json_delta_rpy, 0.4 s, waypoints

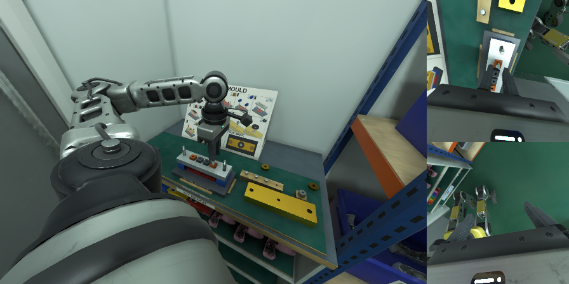R 199 -299 1053, 0 0 -100, 0 -100 0, 110. L 275 370 956, 0 0 -100, -87 -50 0, 21. Base. Head 58 35. Camera 86 75 1251, 43 69 -58, 85 -53 0

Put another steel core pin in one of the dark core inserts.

{"right": {"position": {"x": 0.3, "y": 0.0, "z": -0.1}}, "left": {"position": {"x": 64.5, "y": -55.0, "z": 3.4}, "grip": 0.24}, "head": {"pan": -0.1, "tilt": 0.0}}
